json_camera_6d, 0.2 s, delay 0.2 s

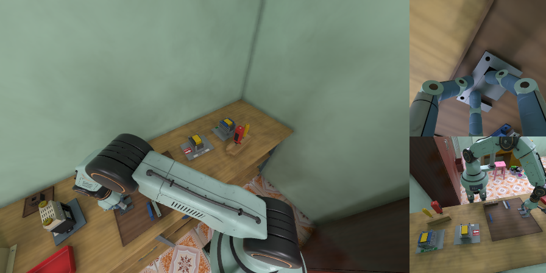R -427 345 693, 0 68 73, 81 -43 40, 21, tips 0 -15 145, 21 8 146, -18 5 146. Base. Camera 768, 0 -68 -73
{"arm": {"position": [-0.427, 0.345, 0.693], "rotation": [-0.590, -0.593, 0.548, 0.807, -0.433, 0.401], "gripper": 0.021, "thumb": [0.000, -0.015, 0.145], "index": [0.021, 0.008, 0.146], "middle": [-0.018, 0.005, 0.146]}, "base": [0.000, 0.000, 0.000]}

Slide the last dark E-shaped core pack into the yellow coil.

{"arm": {"position": [-0.427, 0.340, 0.687], "rotation": [-0.590, -0.593, 0.548, 0.807, -0.432, 0.402], "gripper": 0.006, "thumb": [0.000, 0.001, 0.136], "index": [-0.005, -0.002, 0.132], "middle": [0.009, -0.006, 0.130]}, "base": [0.000, 0.000, 0.000]}
